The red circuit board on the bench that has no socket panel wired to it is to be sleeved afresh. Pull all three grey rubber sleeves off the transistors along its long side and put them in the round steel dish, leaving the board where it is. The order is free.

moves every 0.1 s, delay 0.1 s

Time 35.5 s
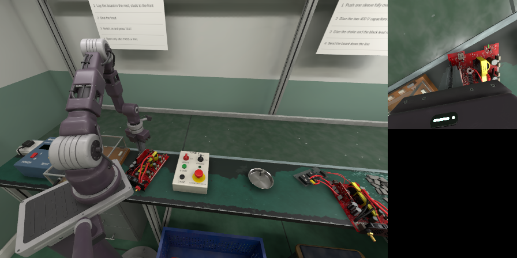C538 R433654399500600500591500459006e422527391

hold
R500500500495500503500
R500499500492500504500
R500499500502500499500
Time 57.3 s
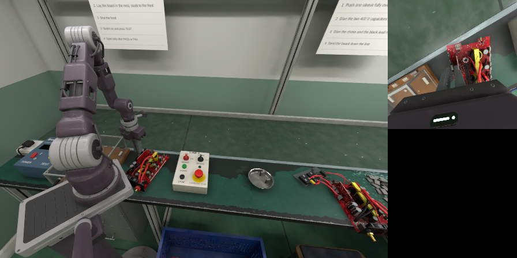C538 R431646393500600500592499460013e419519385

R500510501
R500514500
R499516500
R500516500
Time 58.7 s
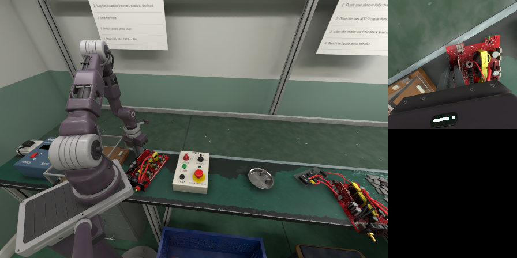C538 R431656394500600500592500460006e422528391

hold
hold
R500498500
R500496500
R500496501495500502500
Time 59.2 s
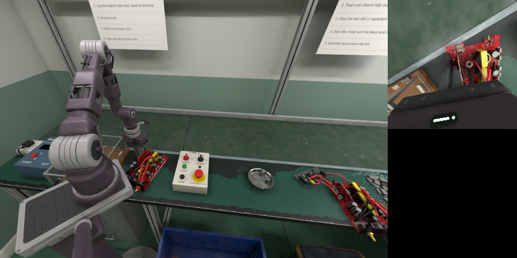C538 R431655394499600500592501460006e422528391

R500498501493500503500
R500499500502500498500
R500498499513499494500
R500498499504499498500
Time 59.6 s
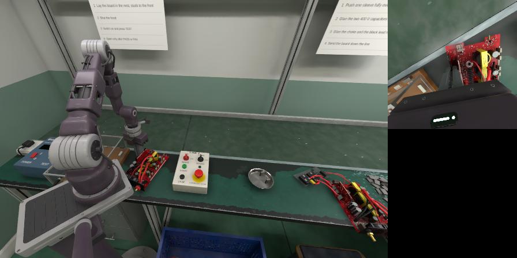C538 R431655394501600503592501460006e421527391

R501499499490500504500
R501499500497500501500
R501498500510500495500
R500498500503500498500
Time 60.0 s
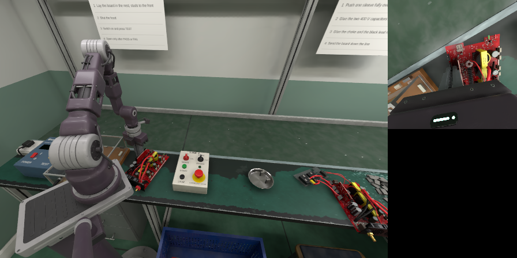C538 R431655394500600503592501460006e421527391

R500499500489500504500
R501499500497500501500
R501498499511500495500
R500498499504499498500
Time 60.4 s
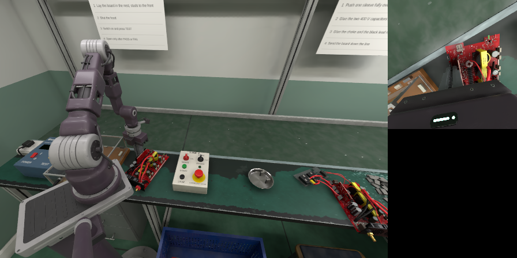C538 R431655394500600503592501460006e421527391

R500499500489499504500
R501499501496500501500
R501497500511500495500
R500498499504500498500
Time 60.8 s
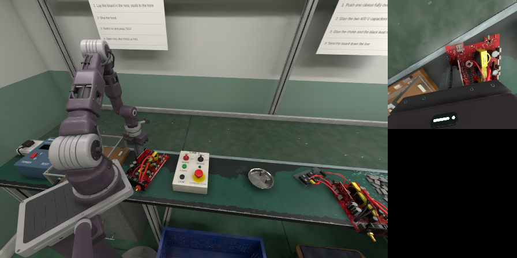C538 R431655394500600503592501460006e421527391

R500499499490500504500
R501499500497500501500
R500498500511500495500
R500498499504500498500
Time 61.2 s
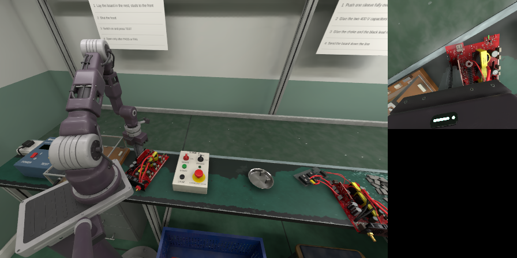C538 R431655394499600500592501460006e423527391

R501499500489500504500e503502502
R501499501496500501500
R500498500511500495500
R500498500504499498500
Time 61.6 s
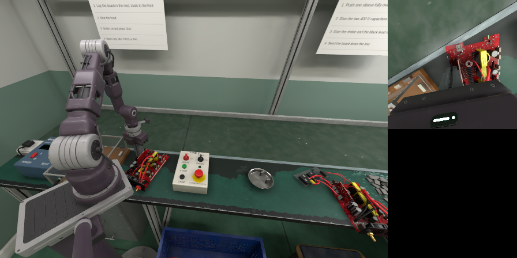C538 R431655394501600503592501460006e421527391

R501499499489500505500
R500499501496500501500
R500498500511500494500
R500498500504500498500
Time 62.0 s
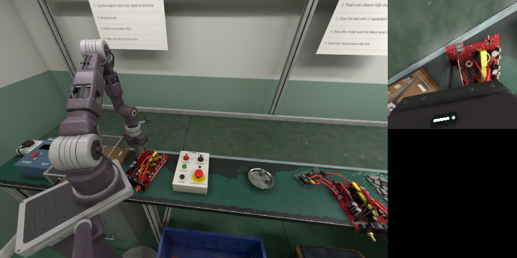C538 R431655394501600503592500460006e421527391

R501498500489500505500
R501499501496500502500
R500498500511500494500
R500498499504500497500
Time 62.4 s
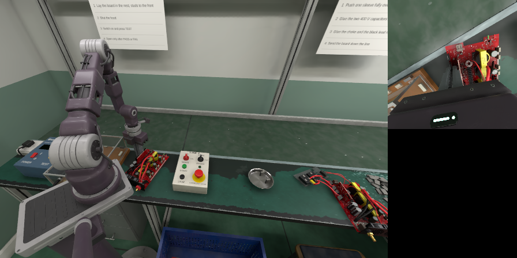C538 R431655394501600503592501460006e421527390

R501498499488499505500
R501499501496500502500
R501498500512500495500
R500498499505500497500
